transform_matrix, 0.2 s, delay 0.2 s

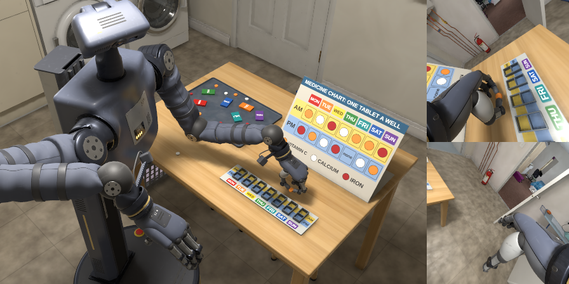R 383 -380 390, 0 0 -100, 100 0 0, 96, tips 15 -12 123, 21 106 124, 4 106 125, -13 107 122, -28 104 102. L 566 195 39, -1 0 -100, -97 25 1, 5, tips 18 -33 107, 19 -60 108, 6 -44 66, -10 -42 59, -21 -40 54. Base. Camera 661 -912 1236, -24 70 -67, 95 33 0
right matrix: 0.001 1.000 0.000 0.383 1.000 -0.001 0.000 -0.380 0.000 0.000 -1.000 0.390; gripper: 0.096; thumb: 0.015 -0.012 0.123; index: 0.021 0.106 0.124; middle: 0.004 0.106 0.125; ring: -0.013 0.107 0.122; little: -0.028 0.104 0.102
left matrix: -0.246 -0.969 -0.007 0.566 -0.969 0.246 -0.001 0.195 0.003 0.006 -1.000 0.039; gripper: 0.005; thumb: 0.018 -0.033 0.107; index: 0.019 -0.060 0.108; middle: 0.006 -0.044 0.066; ring: -0.010 -0.042 0.059; little: -0.021 -0.040 0.054
base: 0.000 0.000 0.000

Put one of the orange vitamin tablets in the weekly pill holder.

right matrix: 0.001 1.000 -0.001 0.383 1.000 -0.001 0.001 -0.379 0.001 -0.001 -1.000 0.390
left matrix: -0.050 -0.999 0.001 0.609 -0.999 0.050 -0.003 0.116 0.003 -0.001 -1.000 0.038; gripper: 0.000; thumb: 0.018 -0.036 0.105; index: 0.018 -0.057 0.106; middle: 0.006 -0.045 0.066; ring: -0.010 -0.041 0.060
